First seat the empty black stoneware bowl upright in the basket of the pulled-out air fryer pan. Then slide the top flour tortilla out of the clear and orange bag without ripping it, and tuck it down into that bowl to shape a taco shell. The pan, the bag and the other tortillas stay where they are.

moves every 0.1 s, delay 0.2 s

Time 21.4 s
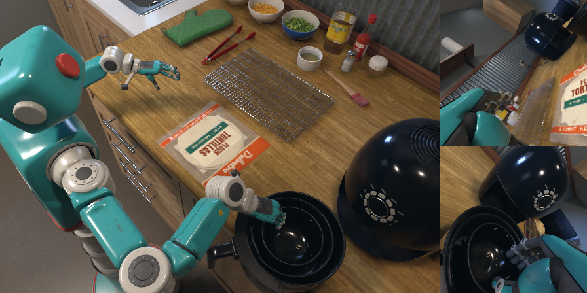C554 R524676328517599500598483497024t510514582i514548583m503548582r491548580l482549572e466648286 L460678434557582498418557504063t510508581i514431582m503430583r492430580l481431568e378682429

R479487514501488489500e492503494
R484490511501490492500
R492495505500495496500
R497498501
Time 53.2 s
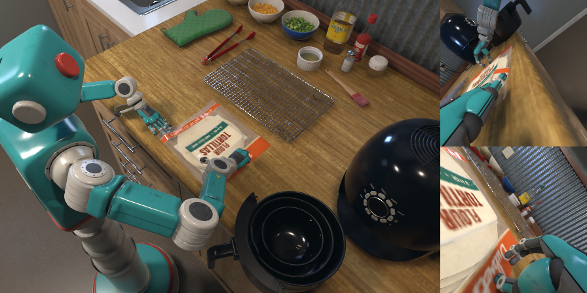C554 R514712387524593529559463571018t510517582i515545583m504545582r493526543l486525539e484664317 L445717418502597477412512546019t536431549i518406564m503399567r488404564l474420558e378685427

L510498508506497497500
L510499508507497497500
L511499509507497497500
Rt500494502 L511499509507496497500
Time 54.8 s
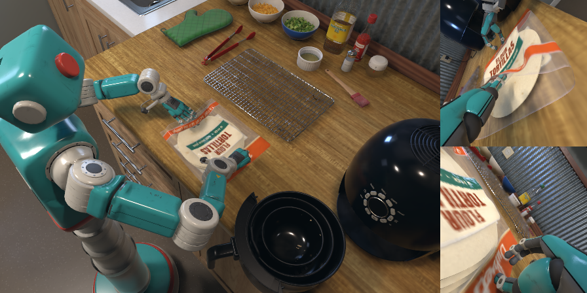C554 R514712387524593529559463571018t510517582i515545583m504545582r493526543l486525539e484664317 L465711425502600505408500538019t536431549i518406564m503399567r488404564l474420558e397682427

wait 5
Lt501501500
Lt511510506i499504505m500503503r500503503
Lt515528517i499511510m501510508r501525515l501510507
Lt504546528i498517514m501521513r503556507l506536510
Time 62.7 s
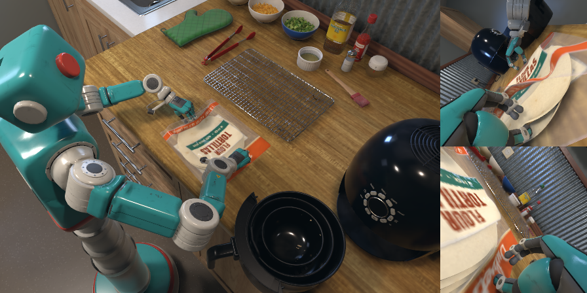C554 R514712387524593529559463571019t510516582i515545583m504545582r493526543l486525539e484664316 L475710423533593482418538544009t510479582i515459583m504460583r494474544l486474540e400686423

L500499499t500495500i500506500m500505500
Rt500500501 L500499499t500495500i500506500m500505500
Lt500495500i500506499m500505500
L499499498t500493500i500507498m500506500
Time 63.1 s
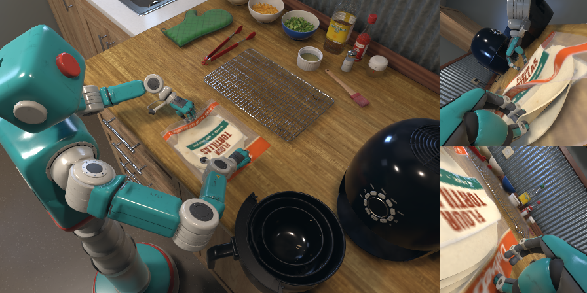C554 R514712387524593529559463571018t510517582i515545583m504545582r493526543l486525539e484664316 L476710422533593482418538544000t510475583i516465583m505465583r494474544l486474540e400686422

L500499498t500492499m500507499
Rt500499500 Lt501493498m499506498
Lt501487496i497505498m498508496r500500499l500500499
Lt502483495i496506497m497510495r500500498l500500498
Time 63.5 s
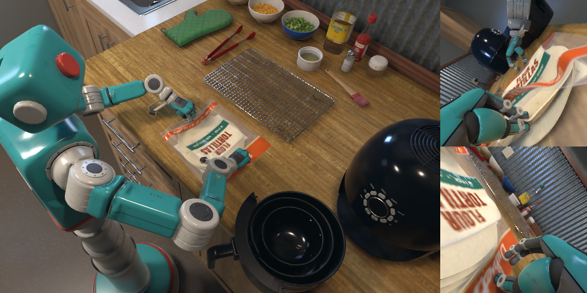C554 R514712387524593529559463571018t510517582i515545583m504545582r493526543l486525539e484664316 L476710422533593482418538544000t509475584i517469582m505467585r494474544l486474540e401686422

L498497500499500497500t502483495l501500498
L496495501498500495500r500500498
L495494501497500494500i498507497r500500498l501500498
L496494501497500494500
L497496501498500496500r500500498
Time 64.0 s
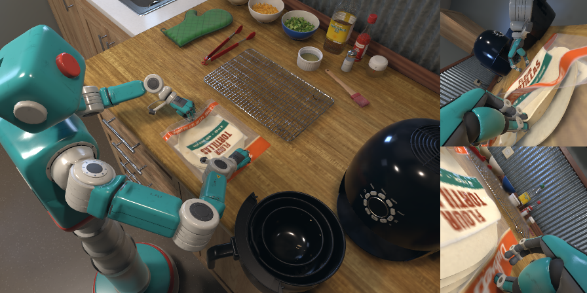C554 R514712387524593529559463571018t510517582i515545583m504545582r493526543l486525539e484664316 L476709422537591480420542543000t509475583i515469582m506468585r494474541l486474538e399687422

Rt499498499 Ll500500499
L498499499
Lr500499499
Ll500499499
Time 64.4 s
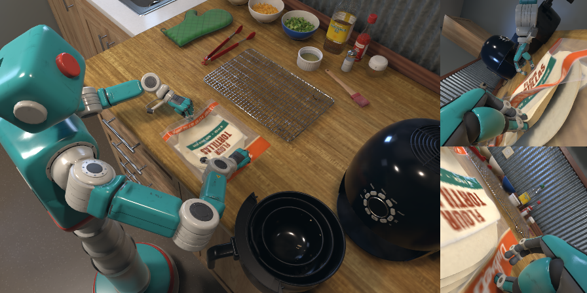C554 R514712387524593529559463571018t510517581i515545583m504545582r493526543l486525539e484664316 L475708423541588478422547542000t509475583i514469582m506468585r494474539l486474536e399687422

hold
Rt500499501
Rt500500501 L498499499r499499499
hold
hold
hold
Rt501499500 L498499499
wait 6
R498500500 L494496504499499498500
Rt500499501 L490493508499499497500
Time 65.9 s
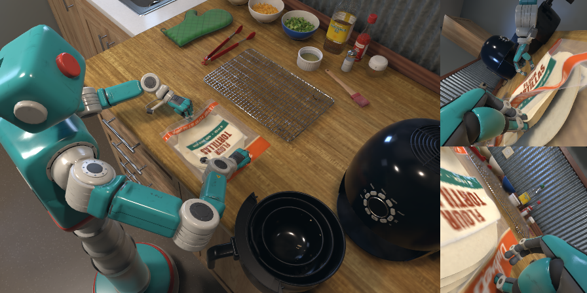C554 R514712387524593529559463571018t510517582i515545583m504545582r493526543l486525539e484664316 L475707422541588478422547542000t509475583i514469582m505468585r493472538l486473535e398687422

R498501500 L488491510499499496500
L487491510498498496500
R499500500 L486492511498498497500
L484492513499498498500
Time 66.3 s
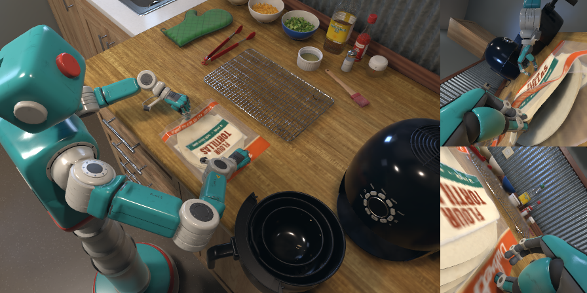C554 R514712387524593529559463571016t510519582i515545583m504545582r493526543l486525539e484664316 L472705426545586477424551540000t509475583i514469582m506468585r493472538l486473535e394688423

Rt500496500 L480492516500498499500
L477492518500497499500
L476492518500497499500
L476492518500497500500
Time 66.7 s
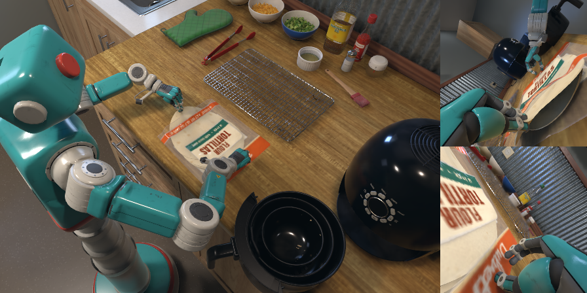C554 R514712387524593529559463571017t510518582i515545583m504545582r493526543l486525539e484664316 L465701432548585477424553537000t509475583i514469582m506468585r493472538l486473535e388687425

Rt500496501 L477492518500497500500
L477492518499497500500
L477491518499497499500
L476490517500497499500
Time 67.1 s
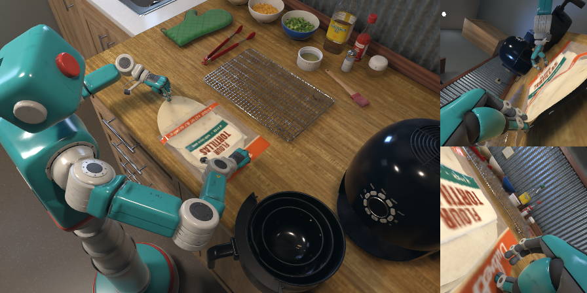C554 R514712387524593529559463571017t510518582i515545583m504545582r493526543l486525539e484664316 L455698442550584479422554532000t509475583i514469582m505468585r493472538l486473535e381685427

Rt499495500 L475488517501497501500
L474486518501498502500
L474483518500498502500
Rt500495501 L474481518501498502500
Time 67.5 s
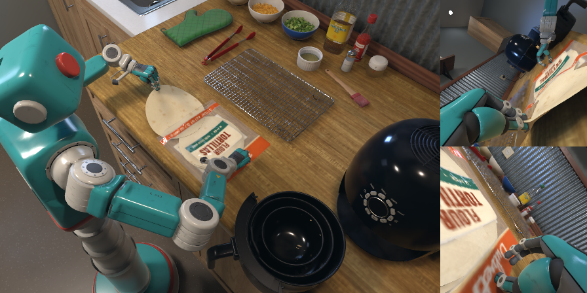C554 R514712387524593529559463571018t510517582i515545583m504545582r493526543l486525539e484664316 L445693450550585482421553529000t509475583i514469582m505469585r493472538l486473535e375681429

L473481518501499502500
L475482516501499502500
L485489509
L494496502
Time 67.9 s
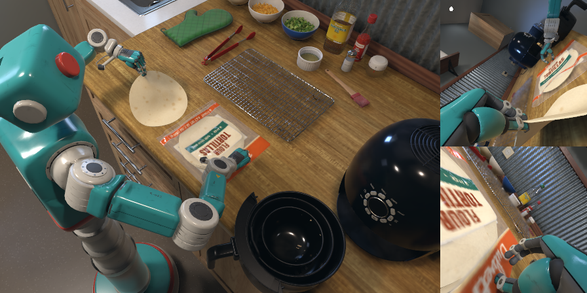C554 R514712387524593529559463571018t510517582i515545583m504545582r493526543l486525539e484664316 L435686458548586483419551528000t509475583i514469582m505469585r493472538l486473535e371676432

hold
L500499498
hold
hold
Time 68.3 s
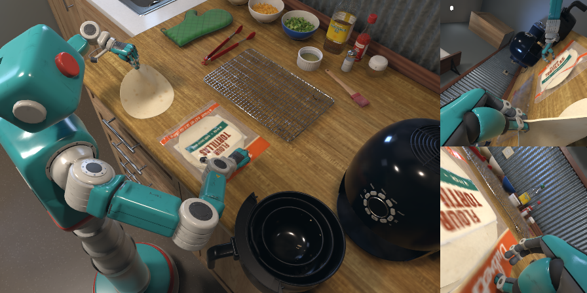C554 R514712387524593529559463571018t510517582i515545583m504545582r493526543l486525539e484664316 L433684460548586484418550528000t509475583i514469582m505469585r493472538l486473535e370675433

hold
R499490499 L503484494500500502500
R499480498t501492501i500503500m500503500 L508468490501500504500
R498476496t500498500 L510462489502499504500e505482510
R498478493501498500500t500501499 L511464487501499504500
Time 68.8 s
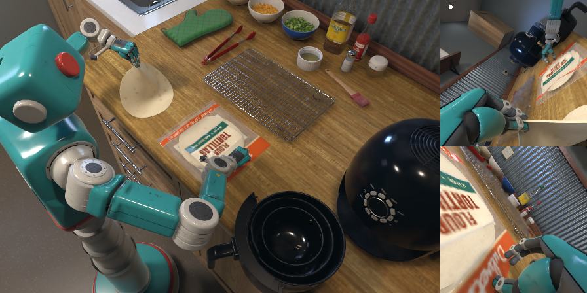C554 R514708387524593529559463571023t510512583i515546583m504545582r493526543l486525539e485662315 L434678458545588484417548528000t509475583i514469582m505469585r493472538l486473535e371672434

R496481488501494500500 L513469485501500504500
R495485483501492499500 L516475482501501504500
R494487479501491499500t500501500 L520481478501501504500
R494488478501490499500 L524487475501501503500
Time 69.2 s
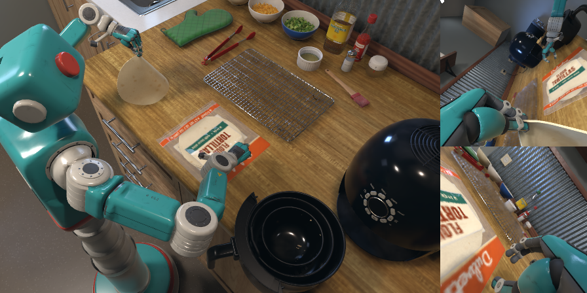C554 R513700383522592531554462575025t510513582i515548583m504548582r493526543l486525539e483657309 L440665452539591486414542529000t509475583i514469582m505469585r493472538l486473535e375666437

R494488477501489500500 L527492472501501503500
R493489478501490500500 L528495471501501503500
R493490480501491499500 L526497473501501503500
R494491483501492499500 L522498477501501502500
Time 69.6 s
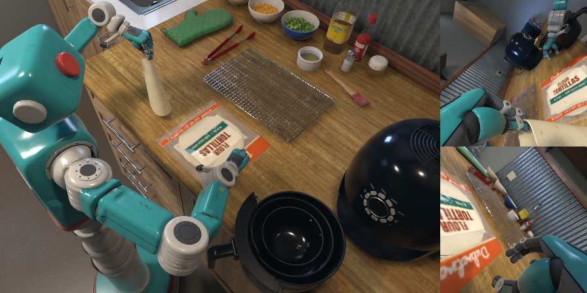C554 R510695374518592536542460582024t510514582i515548583m504548582r493526543l486525539e479652299 L451661440534593487412537531000t509475583i514469582m505468585r493472538l486473535e384665438

R495491484501493500500 L520499478501501502500
R495492484501493500500 L520499478501500502500
R494491484501493499500 L521499478501500502500
R494492488501494499500 L521502479501501503500
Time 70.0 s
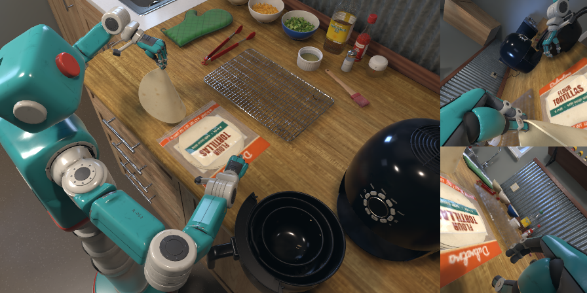C554 R508692366514591539533459585024t510514582i515548583m504548582r493526543l486525539e474651293 L461661430531594488411533533000t509475583i514469582m505468585r493472538l486473535e393664438

L521507479501501504500
L521511479501500504500
L520513481501500503500
L519514481501500503500
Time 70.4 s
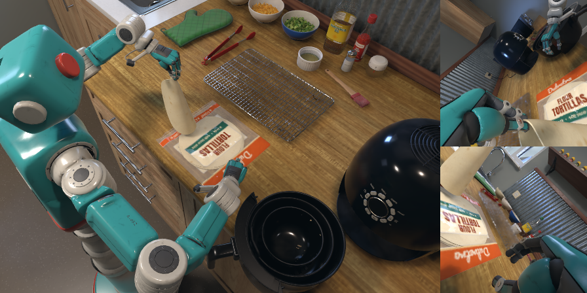C554 R507690363513591540528458586024t510514582i515548583m504548582r493526543l486525539e471651290 L471663421525596490410527534000t509475583i514469582m505468585r493472538l486473535e402664435

L518515481501499503500
L519516481501499502500
L519517480501499502500
L519517480501499503500
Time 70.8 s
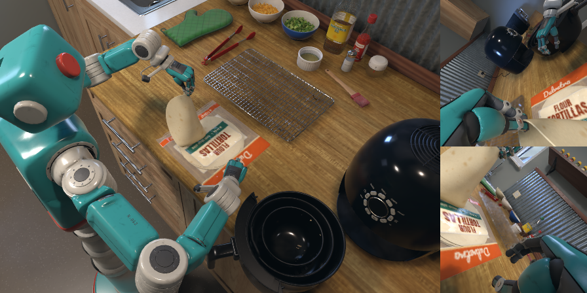C554 R507690363513591540528458586024t510514582i515548583m504548582r493526543l486525539e471651290 L480670413521597492409523533000t509475583i514469582m505468585r493472538l486473535e410665431

L519516481501498502500
L519516481501498502500
L519517481501499503500
L517518482501499503500
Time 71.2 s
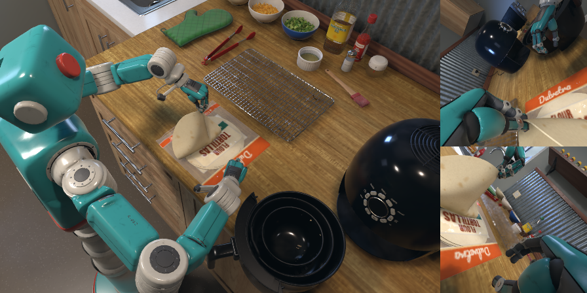C554 R507690363513591540528458586024t510514582i515548583m504548582r493526543l486525539e471651290 L488678404518598494407519532000t509475583i514469582m505468585r493472538l486473535e418667424

L515519483501498503500
L514520484501497504500e516497483
L514520484501497504500e516492484
L513520485501498504500e516490483
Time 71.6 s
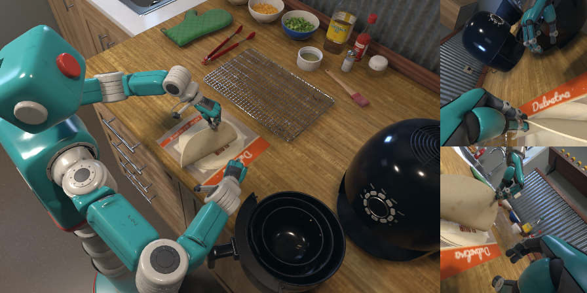C554 R507690363513591540528458586024t510514582i515548583m504548582r493526543l486525539e471651290 L497688395511599496405512529000t509474583i514469582m505468585r493472538l486473535e425667417

L512520486501498504500e515490481
L510519488501498503500e514493479
L509519489501498502500e513496477
L507519489501498502500e513496475
